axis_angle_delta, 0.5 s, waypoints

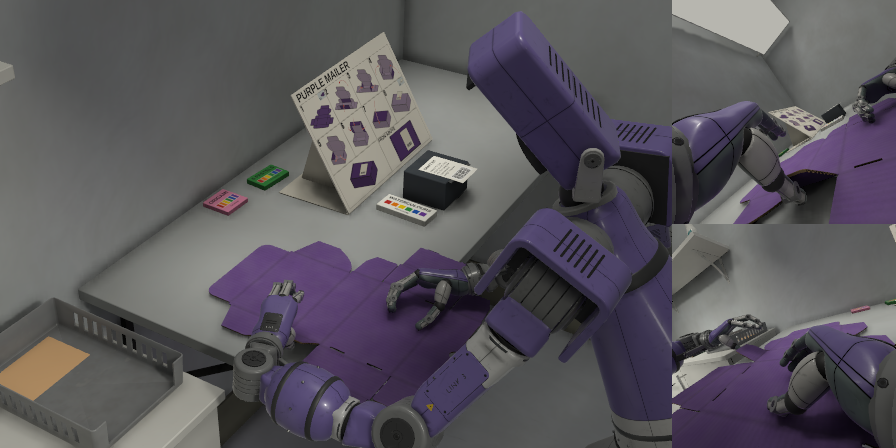R 421 -40 23, 17 85 -50, 95 0 32, 50, tips 16 15 125, 21 80 126, 4 80 126, -11 80 122. L 573 128 61, 26 -73 -64, -22 60 -77, 83, tips 15 3 125, 21 -94 127, 4 -96 125, -12 -96 121. Base. Camera -322 1396 1273, 45 -71 -54, -85 -53 0

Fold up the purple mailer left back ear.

right position: -0.2 0.0 -0.9; rotation: -0.08 1.00 0.04 5.3; gripper: 6.5; thumb: -0.5 -1.2 -0.1; index: 0.0 0.3 -0.1; middle: 0.0 0.1 -0.1; ring: -0.1 0.4 0.0
left position: 0.1 -4.5 2.2; rotation: 0.94 0.32 0.07 5.1; gripper: 8.1; thumb: 0.1 0.2 0.0; index: 0.0 0.3 -0.2; middle: 0.0 0.6 0.0; ring: 0.0 0.6 0.0
base: 0.0 0.0 0.0
